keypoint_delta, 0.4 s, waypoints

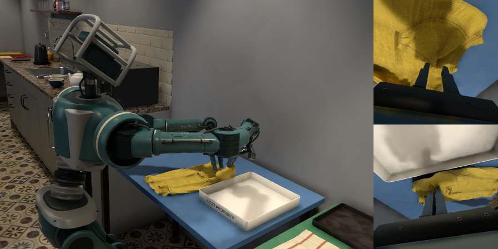R 219 591 1305, -25 91 33, -79 0 -62, 3. L 181 658 1410, 24 96 -13, 79 -12 60, 29. Base. Camera 1507, 2 31 95, 100 -5 0

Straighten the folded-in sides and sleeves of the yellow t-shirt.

R499499501498501496505501501 L486464512490505505490503506 B500500500
